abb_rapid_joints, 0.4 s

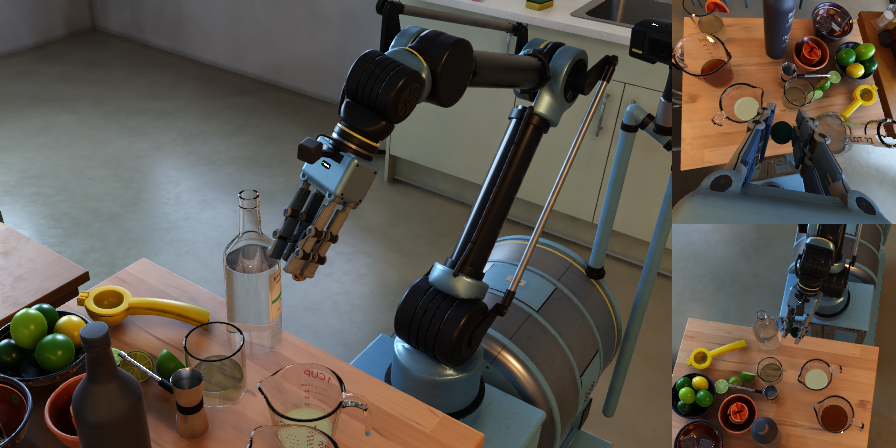R joints 4 -37 72 -10 58 18, 614 -58 229, 52 -18 -84, -32 -95 0, 31. Camera 1271 479 816, -69 -49 -54, -59 81 2
MoveAbsJ [3.6,-36.8,71.8,-9.8,57.5,18.3], vmax, fine, tool0;
g_MoveTo 31.3;

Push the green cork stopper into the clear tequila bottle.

MoveAbsJ [14.5,-32.8,61.6,-2.9,56.0,5.4], vmax, fine, tool0;
g_MoveTo 18.1;
